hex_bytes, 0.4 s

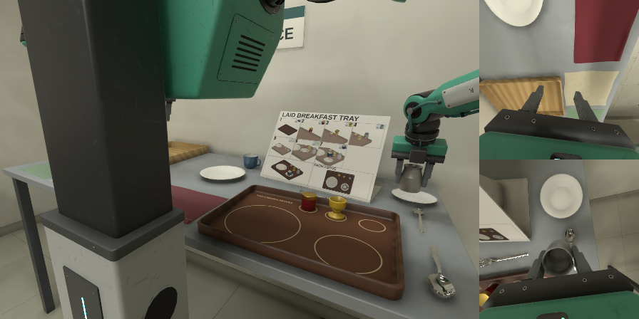R 473 227 651, 14 96 23, 86 0 -52, 50. L -318 92 993, -18 97 18, -71 0 -70, 62. Base. Camera 335, 0 25 97, 100 0 0

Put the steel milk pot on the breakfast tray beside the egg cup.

4C061774080080080094A8008008008008008006EC800800800
